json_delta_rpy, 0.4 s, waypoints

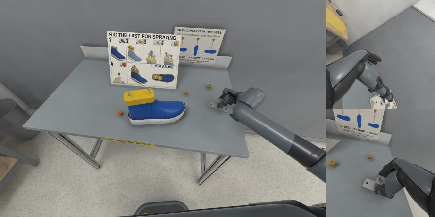R 587 -347 42, 20 31 -93, 84 -55 0, 23, tips 16 26 124, 25 65 125, 6 65 125, -13 40 63. L 269 539 468, 86 -50 13, -52 -85 13, 96, tips 17 13 122, 29 -106 123, 6 -107 125, -18 -107 121. Base. Head -4 51. Camera 126 -5 593, 63 -4 -78, -7 -100 0

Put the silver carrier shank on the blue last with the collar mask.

{"right": {"position": {"x": 0.2, "y": -0.2, "z": 2.0}, "grip": 0.08, "thumb": {"thumb_x": 2.2, "thumb_y": 20.5, "thumb_z": -6.0}, "index": {"index_x": -1.0, "index_y": -9.6, "index_z": -2.8}, "middle": {"middle_x": 0.0, "middle_y": -10.7, "middle_z": -3.9}, "ring": {"ring_x": 0.0, "ring_y": 1.0, "ring_z": -4.8}}, "left": {"position": {"x": 0.2, "y": 0.0, "z": 0.0}}, "head": {"pan": 0.1, "tilt": 0.0}}
